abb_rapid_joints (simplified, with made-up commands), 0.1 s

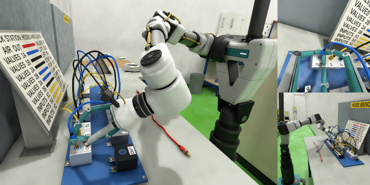R joints 110 -15 -116 64 -121 83 18, 733 136 78, 77 -33 -55, -39 -92 0, 7, tips 0 -16 198, 5 4 197, -5 4 197. Torso joints 279. Base. Camera 682 523 354, -29 -89 -35, -96 29 6
MoveAbsJ [109.9,-14.5,-115.7,64.0,-120.8,82.9,17.7], v10, fine, tool0;
g_MoveTo 6.6;
Set_thumb [0.0,-16.2,198.4];
Set_index [5.4,3.9,196.6];
Set_middle [-5.1,3.5,196.6];
Set_torso [279.4];
Set_base [0.0,0.0,0.0];

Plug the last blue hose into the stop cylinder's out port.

MoveAbsJ [109.7,-14.5,-115.8,63.9,-121.0,82.7,17.7], v20, fine, tool0;
g_MoveTo 21.6;
Set_thumb [0.0,15.1,185.1];
Set_index [-2.5,-18.0,188.7];
Set_middle [3.0,-17.6,189.3];
Set_base [0.1,0.1,0.0];
